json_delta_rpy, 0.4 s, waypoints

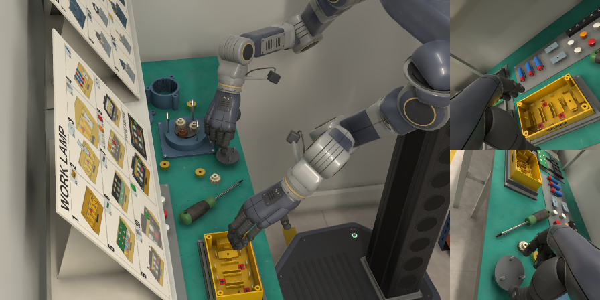R 392 -110 843, 0 0 -100, 52 85 0, 32, tips 15 14 125, 15 78 125, 7 43 74, -10 40 66, -21 39 60. L 426 247 939, 0 0 -100, -100 0 0, 96, tips 15 12 123, 21 -106 124, 4 -106 125, -13 -107 122, -28 -104 102. Base. Camera 794 1168 2146, -21 -68 -70, -96 27 3

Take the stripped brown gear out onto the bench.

{"right": {"position": {"x": 37.4, "y": -35.4, "z": 45.2}, "rotation": {"roll": -0.1, "pitch": 0.0, "yaw": 12.9}, "grip": 0.13, "thumb": {"thumb_x": -0.1, "thumb_y": 14.4, "thumb_z": 0.0}, "index": {"index_x": 0.0, "index_y": -13.1, "index_z": 0.0}, "middle": {"middle_x": 0.0, "middle_y": 0.3, "middle_z": -0.7}, "ring": {"ring_x": -0.1, "ring_y": 0.0, "ring_z": 0.1}, "little": {"little_x": 0.0, "little_y": 0.4, "little_z": -0.7}}, "left": {"position": {"x": 0.1, "y": -0.3, "z": 0.1}}, "base": {"forward": 0.1, "left": 0.0, "turn_left": 0.0}}
